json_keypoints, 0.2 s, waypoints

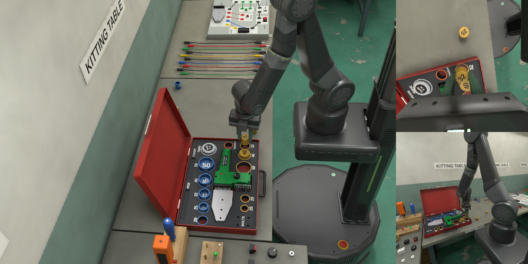R 363 91 76, 0 0 -100, -98 18 0, 31. Base. Camera 313 1118 1191, 15 -68 -72, -99 -13 -9
{"arm": {"points": [362.4, 91.1, 195.7, 387.5, 86.3, 75.8, 337.6, 95.6, 75.7]}, "base": [0.0, 0.0, 0.000]}

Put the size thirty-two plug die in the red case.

{"arm": {"points": [363.1, 91.8, 193.0, 383.4, 88.1, 73.0, 343.2, 95.6, 73.0]}, "base": [-0.1, 0.1, 0.000]}
